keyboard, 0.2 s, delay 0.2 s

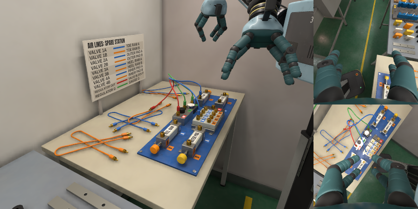R 196 59 778, -3 94 34, 100 0 8, 26, tips 18 -21 131, 19 21 131, -19 21 131, -19 -21 131. L 219 110 413, -22 77 -60, -94 0 35, 112, tips 19 66 131, 19 -66 131, -19 -66 131, -19 66 131. Base. Camera 495, -1 40 92, 100 2 0

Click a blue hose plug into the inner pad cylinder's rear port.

R> s2 L> s3 B 4 -20 0.0
